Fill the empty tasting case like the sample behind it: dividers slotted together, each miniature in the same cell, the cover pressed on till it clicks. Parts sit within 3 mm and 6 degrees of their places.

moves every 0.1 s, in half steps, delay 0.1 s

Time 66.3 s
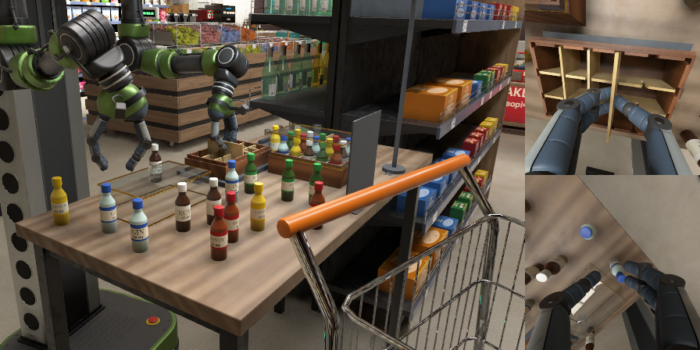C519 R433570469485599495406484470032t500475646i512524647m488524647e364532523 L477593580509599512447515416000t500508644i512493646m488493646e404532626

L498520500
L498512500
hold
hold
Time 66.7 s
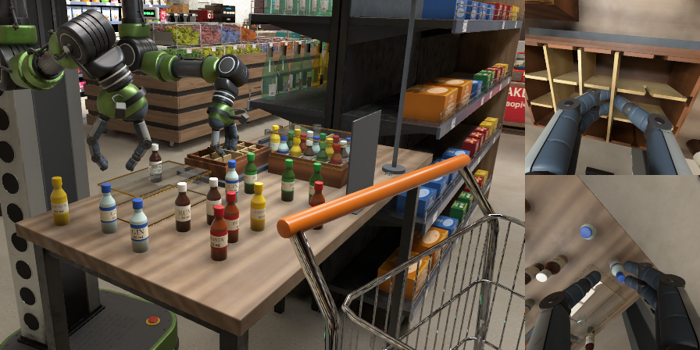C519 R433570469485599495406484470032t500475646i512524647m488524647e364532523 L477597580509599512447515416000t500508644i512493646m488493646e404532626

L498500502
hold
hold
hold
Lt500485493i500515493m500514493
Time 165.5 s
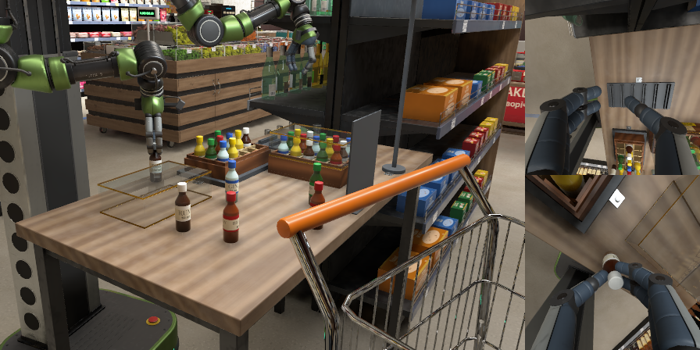C519 R431587557504598483521483404009t500486646i512512647m488513646e351531519 L534545682488599510574516434032t500526645i512476647m488476647e454514651

R509398507t500516494i500492496m500487496
R520384515500500502500t500515493i500490495m500487495
R532382526i500488495m500486494
R552394539t500514493m500485494
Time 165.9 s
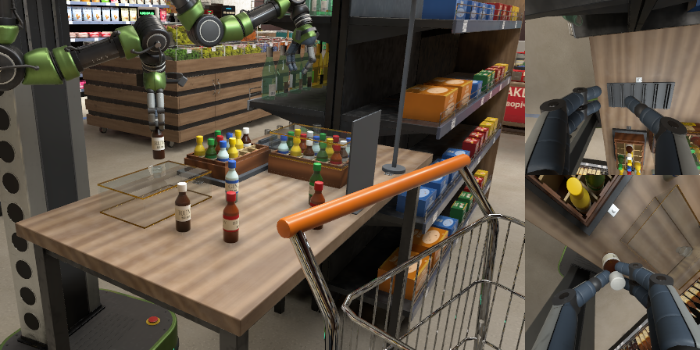C519 R434567560503599483521483404004t500490644i512512646m488512647e359532522 L534545682488599510574516434032t500526645i512476647m488476647e454514651

R568410551500500500500t500513494
R583434561i500489495m500486494
R590454568
R595478573
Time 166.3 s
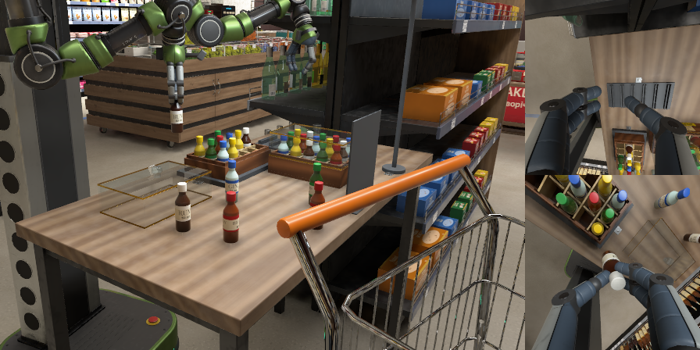C519 R447555568503599483521483404004t500490644i512512646m488512647e373531528 L534545682488599510574516434032t500526645i512476647m488476647e454514651

R593502572t500512495
R575542558
R550576539
R525582519t500512495i500490496
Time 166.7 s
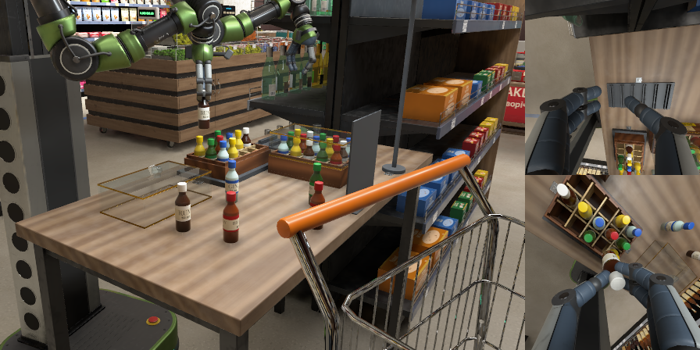C519 R462557580503598483521482404004t500490645i512512646m488512647e390527537 L534545682488599510574516434032t500526645i512476647m488476647e454514651

R507566505
R498538498
Rt500511495i500491496
R498504498m500487494
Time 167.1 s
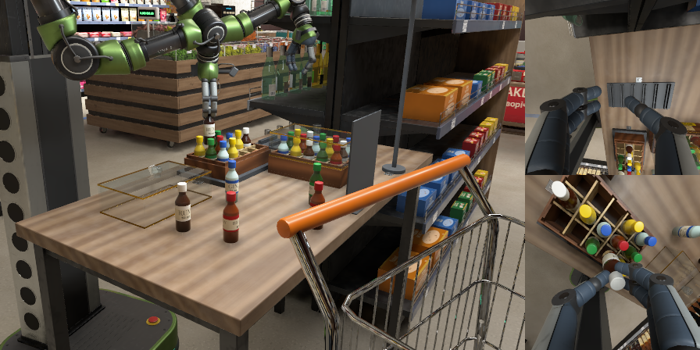C519 R465568582503599483521483404004t500490645i512512646m488512646e390527537 L534545681488599510574516434032t500526645i512476647m488476647e454514651

hold
hold
R496510499504500501500
R495522497507500503500
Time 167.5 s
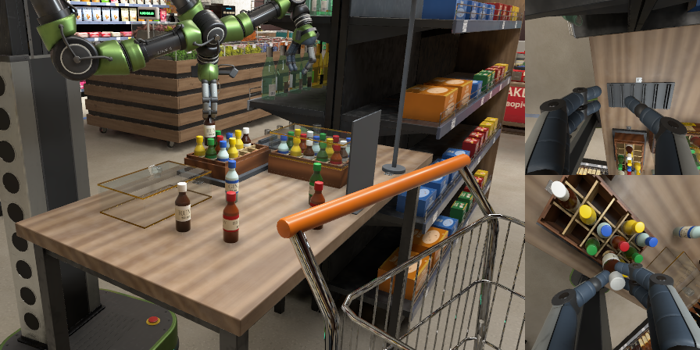C519 R465568582503599483521483404004t500490645i512512646m488512646e390527537 L534545682488599510574516434032t500526645i512476647m488476647e454514651

R495536497507500503500
R496544499
R496554501
R498560500
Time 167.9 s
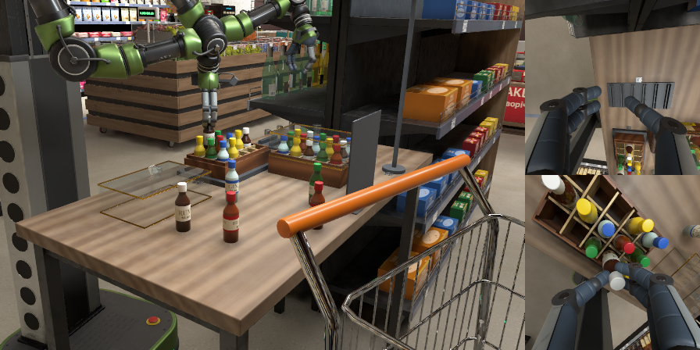C519 R464575582501599486521486403004t500490645i512512646m488512646e389528536 L534545682488599510574516434032t500526645i512476647m488476647e454514651

R498556498
R498544498
R498530498
R498516500
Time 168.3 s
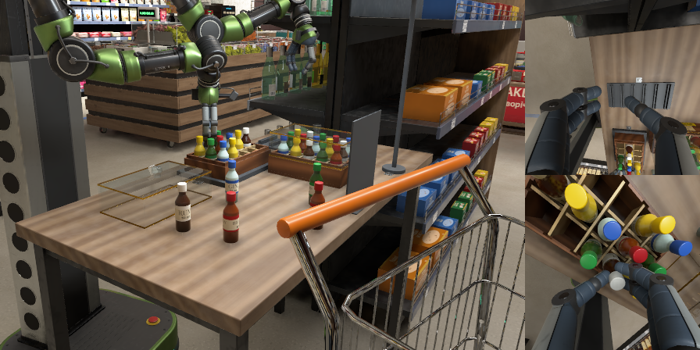C519 R464585582501599486521486403004t500490645i512512646m488512646e389528536 L534545682488599510574516434032t500526645i512476647m488476647e454514651

hold
Ri500491497m500486494
hold
R498500498
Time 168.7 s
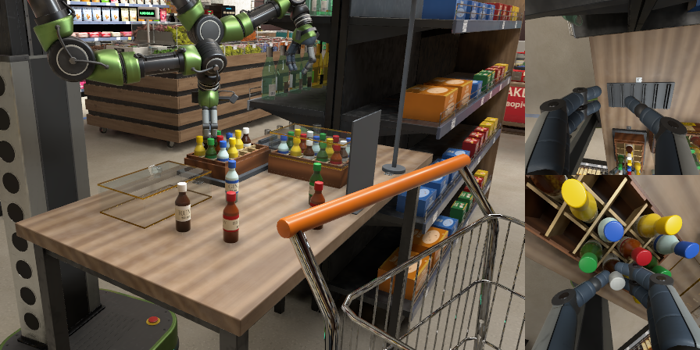C519 R464586582502599486521486403004t500490645i512512646m488512646e389528536 L534545682488599510574516434032t500526645i512476647m488476647e454514651

hold
Rt500508497i500493498m500489496
R496502499t500503499i500498499m500496499
R496504499t500499500i500501500m500501500
Rt500498500i500502500m500502500
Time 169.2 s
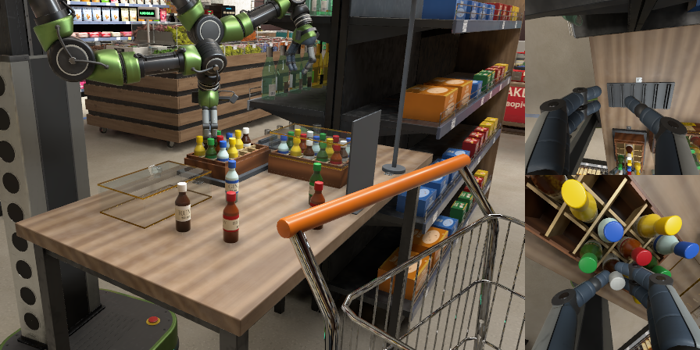C519 R464586582502599487521486403005t500489645i512512646m488512647e389528536 L534545682488599510574516434032t500526645i512476647m488476647e454514651

R498504498t500497500i500503500m500503500
R498500498t500495500i500504500m500504500
R498494498t500487501i500512500m500512500
R498476498t500486501m500510500
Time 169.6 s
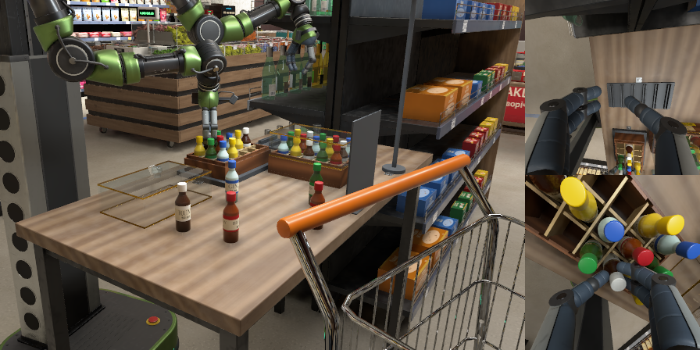C519 R464587582502599487521487403011t500486645i512515646m488515647e389528536 L534545682488599510574516434032t500526645i512476647m488476647e454514651

R498460498t500492500i500507500m500506500
R497450490500502500500
R497448478500504500500i500499500
R496450442500512500500i500499500
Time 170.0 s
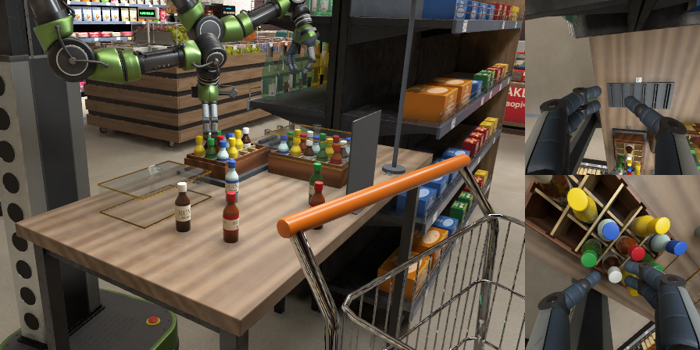C519 R464581581502599487521487403032t500475645i512525646m488524647e388528536 L534545682488599510574516434032t500526645i512476647m488476647e454514651

R497454408500520500500
R495462380498528500500
R495470367498530500500
R495478363496530501500
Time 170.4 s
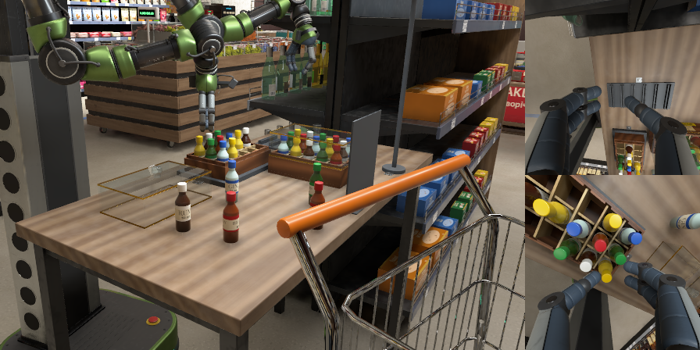C519 R464573568500599487511487401032t500475645i512524646m488524647e385529531 L534545682488599510574516434032t500526645i512476647m488476647e454514651

R494484361496530501500
R497488363496530501500
R496492361498532500500
R496494361498532498500
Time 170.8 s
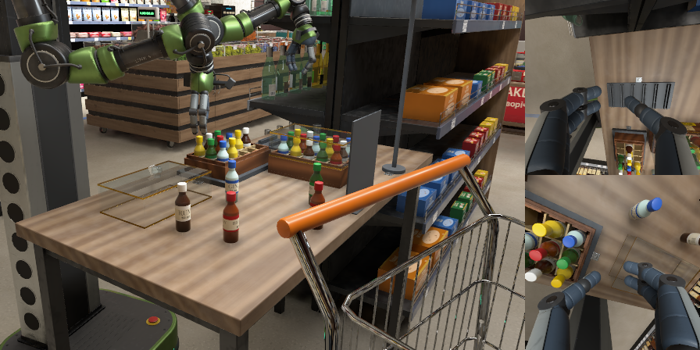C519 R464570540497599486490485402032t500475645i512524646m488524647e379531524 L534545682488599510574516434032t500526645i512476647m488476647e454514651

R494498361496532499500
R494502361496530499500
R496504361496530501500
R496510361498530500500
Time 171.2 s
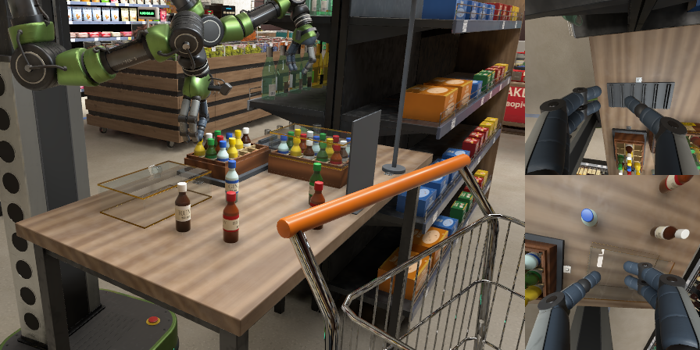C519 R463569519495599486473485405032t500475645i512524646m488524647e378531522 L534545682488599510574516434032t500526645i512476647m488476647e454514651

R497516363498530500500
R495526367496530501500
R496534375496528499500
R495542408496520499500
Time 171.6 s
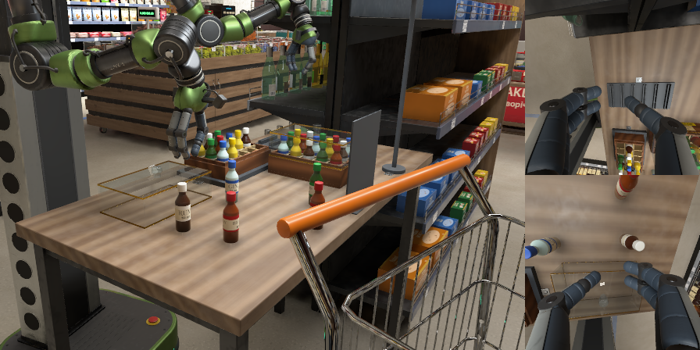C519 R463572495492599486456484412032t500475645i512524646m488524647e380530517 L534545682488599510574516434032t500526645i512476647m488476647e454514651

R496542442498512498500
R498528474498506500500
hold
R498502498
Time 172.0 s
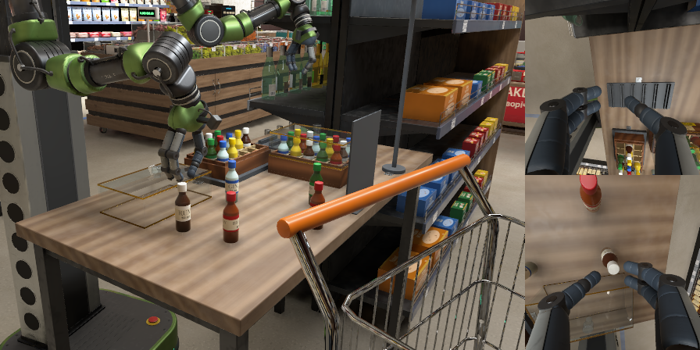C519 R463579482491599486447483417032t500475645i512524646m488524647e382530514 L534545681488599510574516434032t500526645i512476647m488476647e454514651

hold
hold
R498500498
hold
R498512498t500504500i500496500m500495500
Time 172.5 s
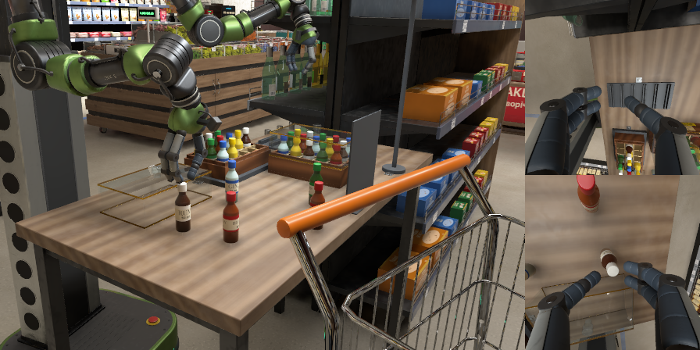C519 R463580482490598485447483417032t500475645i512524646m488524647e382530514 L534545682488599510574516434032t500526645i512476647m488476647e454514651

R498534500
R498548500t500504500i500496500m500495500
R498544500t500504500i500496500m500495500
R498528498t500504500i500496500m500495500
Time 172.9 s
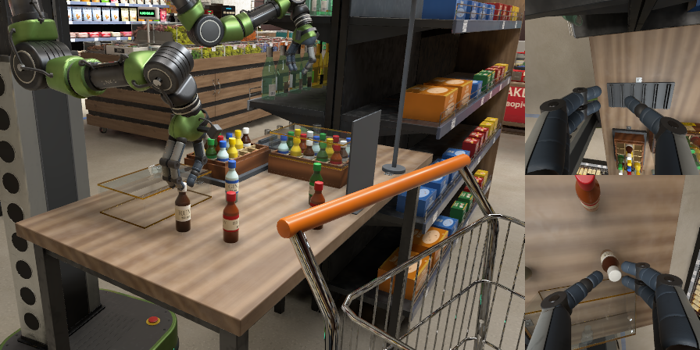C519 R463584482490598486447483417024t500478645i512520646m488519647e382530514 L534545682488599510574516434032t500526645i512476647m488476647e454514651

R498514498t500504500i500496500m500495500
Rt500504500i500496500m500494499
Rt500504500i500496500m500494499
Rt500504500i500496500m500496500
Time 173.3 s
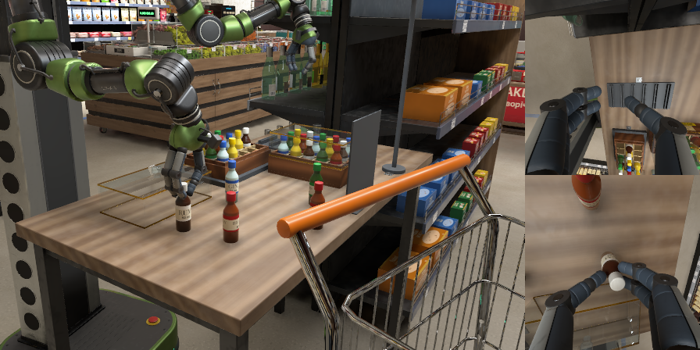C519 R463588482490598485447483417014t500483645i512516646m488514647e382530514 L534545682488599510574516434032t500526645i512476647m488476647e454514651

Rt500504500i500496500m500500501
R498488500t500503499i500498499m500497499
R498470500t500508496i500494497m500492496
R499440508t500512494i500491496m500488494
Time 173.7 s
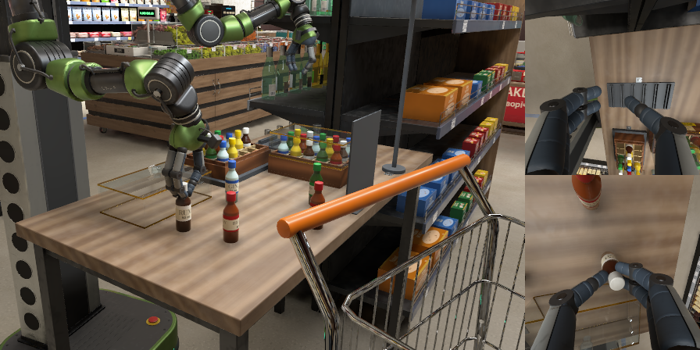C519 R463588482490598486447483417008t500486645i512512647m488512647e381530514 L534545682488599510574516434032t500526645i512476647m488476647e454514651

R503408522
R508392545t500512495i500490496m500488495
R516394568t500514493i500488495m500485494
R521410592t500517491i500486493m500483492
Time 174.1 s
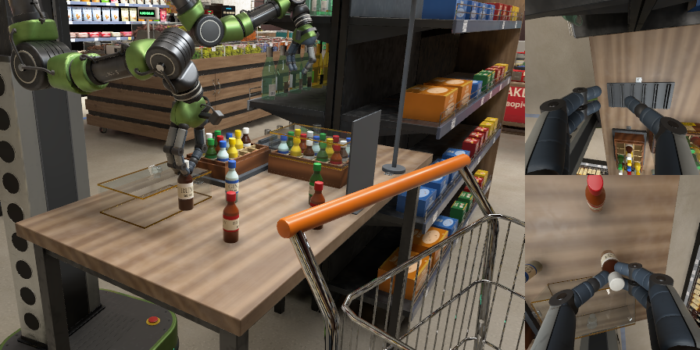C519 R464574485491598485447483417005t500489644i512511646m488511646e382530515 L534545682488599510574516434032t500526645i512476647m488476647e454514651

R525426607t500518491i500485493
R529440617502500500500i500484493m500482491
R529452621
R530460625
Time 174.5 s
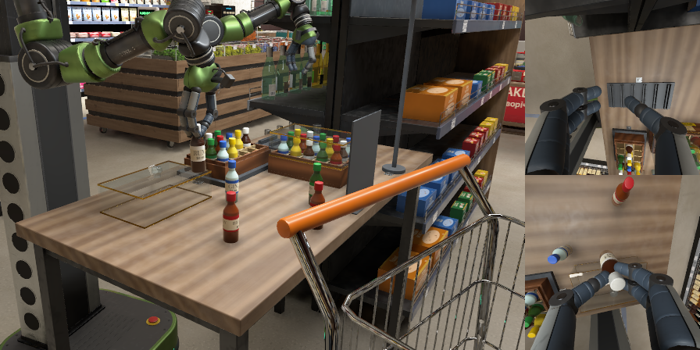C519 R468560503491598485447482417004t500489643i512511645m488510646e385529518 L534545682488599510574516434032t500526645i512476647m488476647e454514651

R530468627
R530476629
R532480629
R532484629
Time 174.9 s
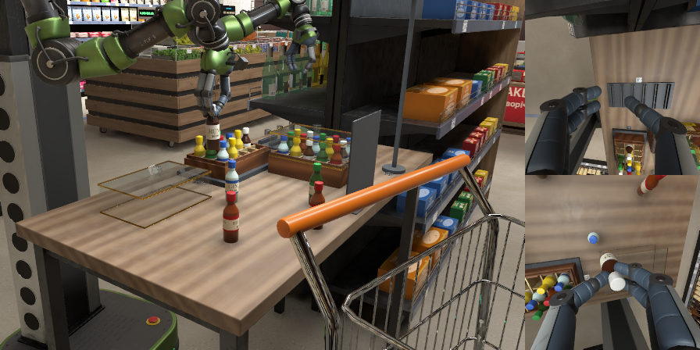C519 R474554526491598485447482417004t500489643i512511646m488510646e390528523 L534545682488599510574516434032t500526645i512476647m488476647e454514651

R531488631
R531492631
R531492631
R531498631
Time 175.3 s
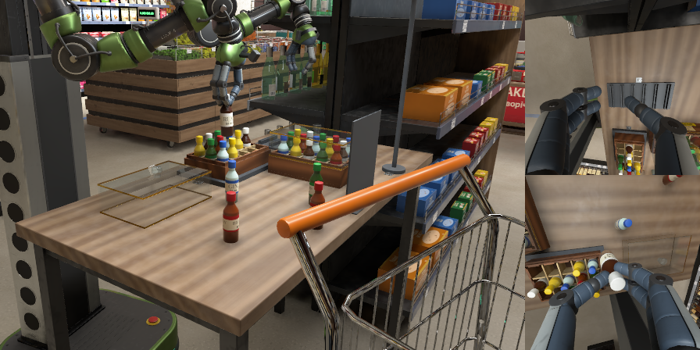C519 R481552550490598485447482417004t500489643i512511646m488510646e397526530 L534545682488599510574516434032t500526645i512476647m488476647e454514651

R530504629
R526528613
R520560584t500516493
R511580551
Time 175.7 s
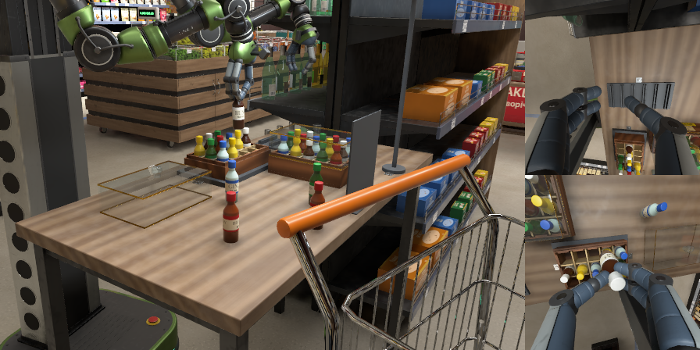C519 R487554572490598485447482417004t500489643i512511646m488510646e405521539 L534545682488599510574516434032t500526645i512476647m488476647e454514651

R505576521
R499554504
R495528497
hold
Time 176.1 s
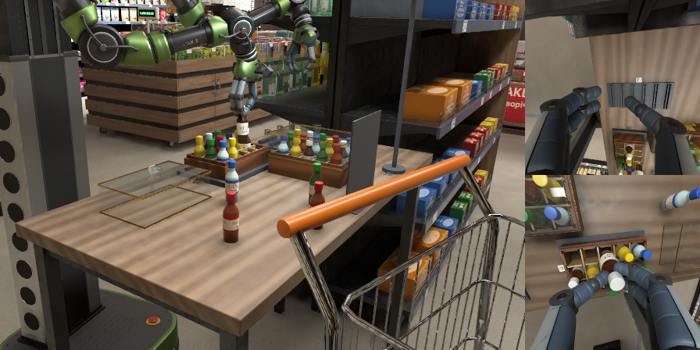C519 R489567579490598485447482417004t500489644i512510646m488510646e405521541 L534545682488599510574516434032t500526645i512476647m488476647e454514651

R498500498
Rt500516493i500486493
hold
R498504498500500502500
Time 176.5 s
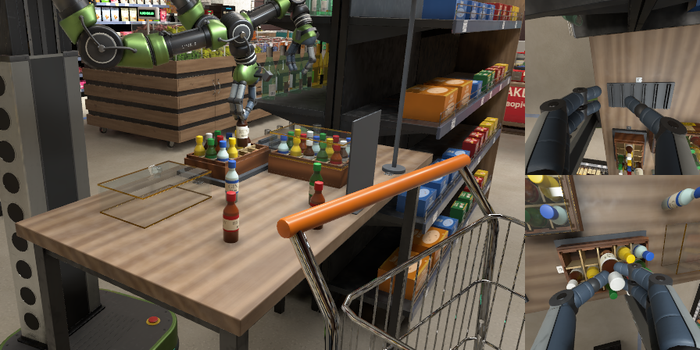C519 R489568579491599485447483417004t500489644i512510646m488510646e404521541 L534545682488599510574516434032t500526645i512476647m488476647e454514651

R497516496501500504500
R497530494501500506500
R497540496
R498550498
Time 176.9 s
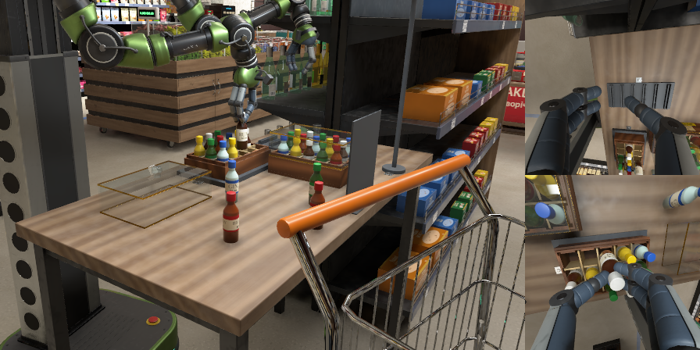C519 R489571579489598486447482417004t500489644i512510646m488510646e405521540 L534545682488599510574516434032t500526645i512476647m488476647e454514651

R496558501
R496560499
R496552499t500515493
R498538498
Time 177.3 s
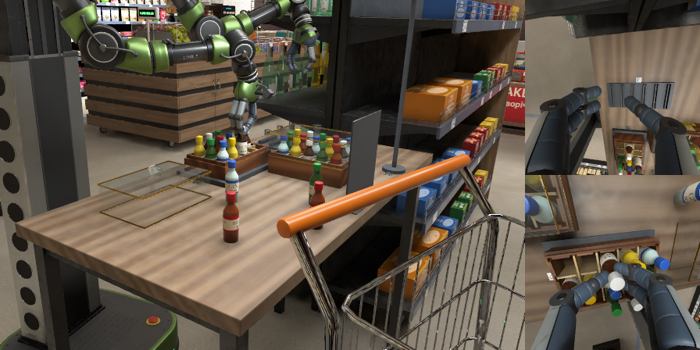C519 R489581579487598486447481417004t500489644i512510646m488510646e405520540 L534545682488599510574516434032t500526645i512476647m488476647e454514651

R498522498
R498510498
hold
hold
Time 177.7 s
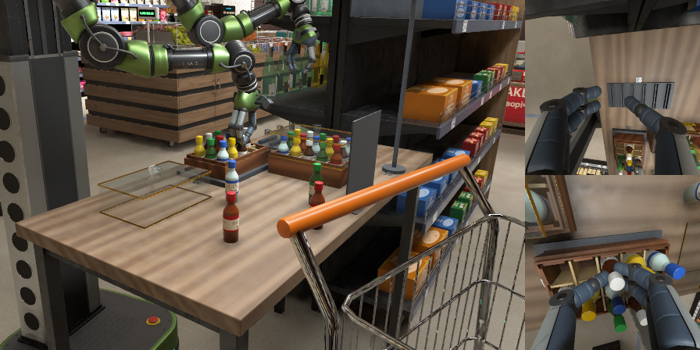C519 R489586579488598486447481417004t500489644i512510645m488510646e406520540 L534545682488599510574516434032t500526645i512476647m488476647e454514651

R496502501t500511495i500489495m500487493
R496504501t500504499i500496499m500495498
Rt500499500i500501500m500501500
R496504499t500498500i500502500m500502500
R496502499t500496500i500503500m500503500
R495496497t500495500i500504500m500504500
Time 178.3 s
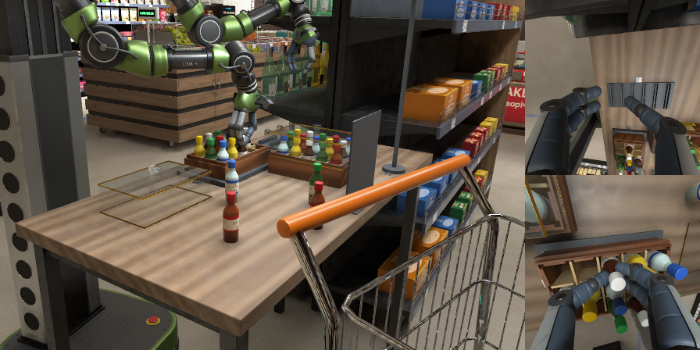C519 R489587579488598486447482417009t500487644i512513646m488513646e406520541 L534545682488599510574516434032t500526645i512476647m488476647e454514651

R495478497t500488501i500511500m500513500
R497458496t500489501m500511500
R497446496t500493501m500507500
R498444486t500498501i500503501
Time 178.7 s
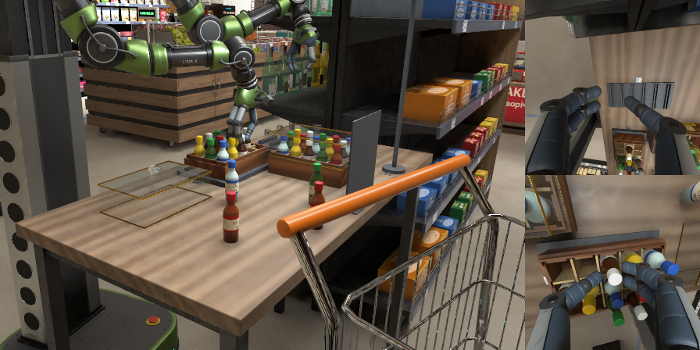C519 R489583579488598486447482417029t500476644i512522646m488523646e405521540 L534545682488599510574516434032t500526645i512476647m488476647e454514651

R497446452
R498450415
R498464385
R498478371
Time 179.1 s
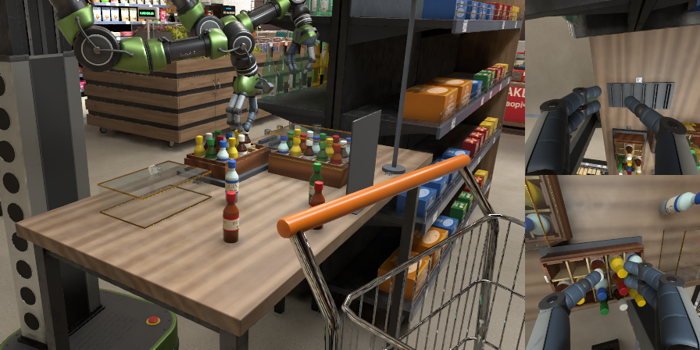C519 R489573567488598486447482417031t500475645i512524647m488524646e403523535 L534545682488599510574516434032t500526645i512476647m488476647e454514651

R497490365498500498500
R497496365
R497498365
R497498365
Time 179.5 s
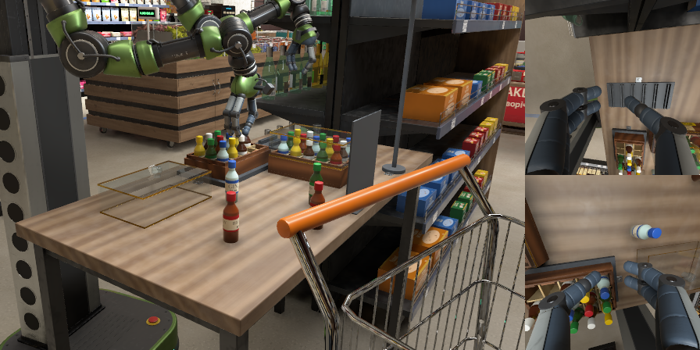C519 R489572546489598486447482417031t500475645i512524647m488524646e400524529 L534545681488599510574516434032t500526645i512476647m488476647e454514651

R499498365
R499498365500500498500
R499500365
R497498365
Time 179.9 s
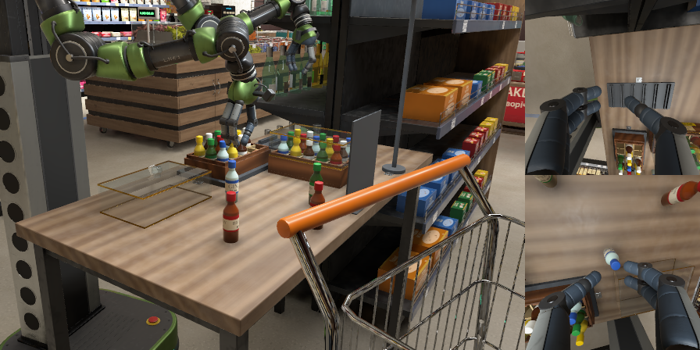C519 R489572522489598486447482417031t500475645i512524647m488524646e399525522 L534545682488599510574516434032t500526645i512476647m488476647e454514651

R497498365
R497498365
R497500365498500498500
R499502365
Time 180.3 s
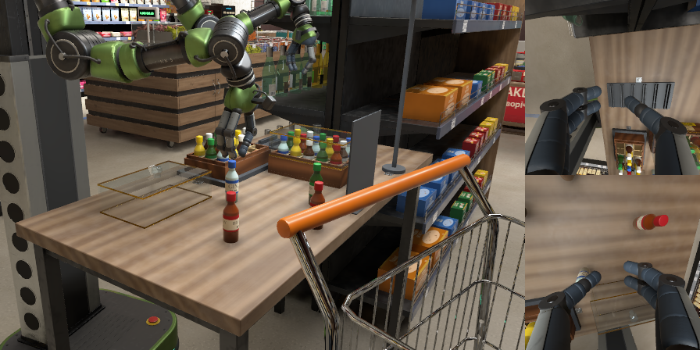C519 R489572498490598486447483417031t500475645i512524647m488524646e401523514 L534545682488599510574516434032t500526645i512476647m488476647e454514651

R498512369
R499522379
R497534411
R498538446
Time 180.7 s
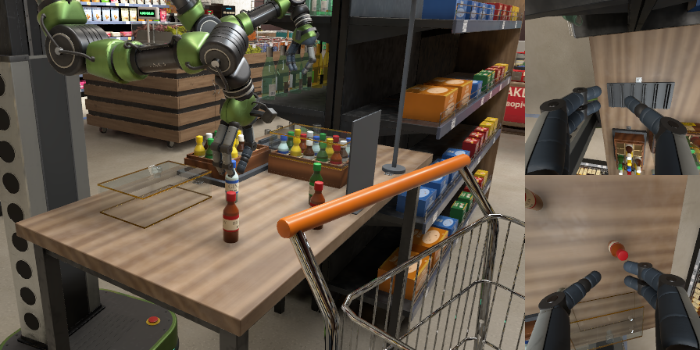C519 R489574475490599486447483417031t500475645i512524647m488524646e405520505 L534545682488599510574516434032t500526645i512476647m488476647e454514651

R497528476
hold
hold
R496500501
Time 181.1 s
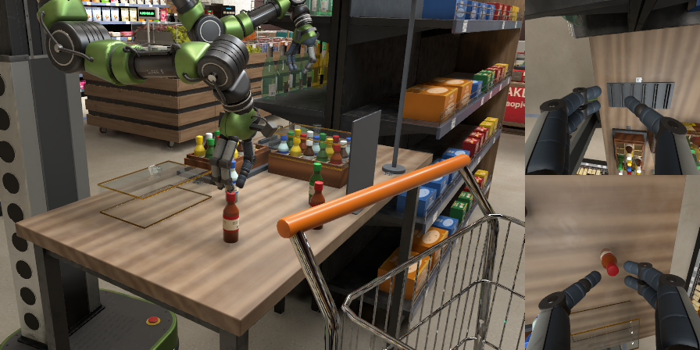C519 R489579471490598485447483417031t500475645i512524647m488524646e407518502 L534545682488599510574516434032t500526645i512476647m488476647e454514651

hold
hold
hold
R498524498t500505500i500495500m500496500
R498548498
